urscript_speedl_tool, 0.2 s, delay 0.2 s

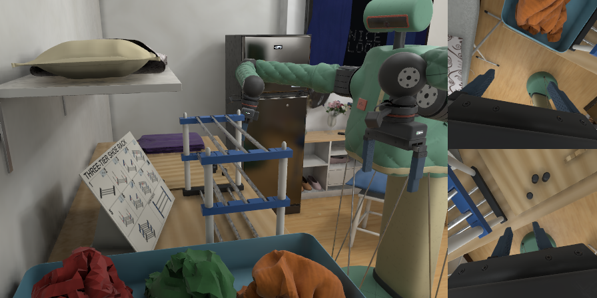R 74 398 1440, -20 98 -6, 5 7 100, 42. L 345 284 714, 0 100 0, -40 0 92, 110. Base. Camera 590, 0 30 95, 100 1 0

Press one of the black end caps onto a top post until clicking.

speedl(in_tool([0.043, 0.066, 0.164, 0.01, 0.11, -0.54]), a=5) # right
rq_move(157) # right
speedl(in_tool([0.001, -0.002, 0.001, 0.00, 0.00, 0.00]), a=5) # left
rq_move(0) # left
set_base([0.000, 0.000, 0.00])
